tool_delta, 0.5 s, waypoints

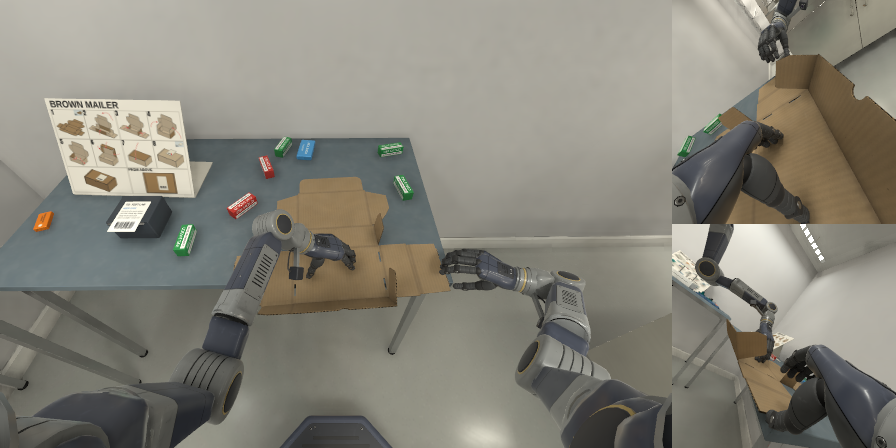R 295 650 365, -71 66 23, -63 -75 20, 58, tips 15 10 125, 21 83 125, 4 83 125, -12 84 122, -27 86 109. L -14 675 404, 2 100 2, -97 3 -24, 96, tips 15 12 123, 21 -106 124, 4 -105 126, -13 -107 122, -28 -104 102. Base. Head 0 50. Camera 690, 0 77 64, 100 0 0

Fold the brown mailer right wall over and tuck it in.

R512538513505499502500t500500500i500500500m500500500r500500500l500500500 L501501508497501500500t502499500i500500499m499497500r500501500l500500501 B500500500
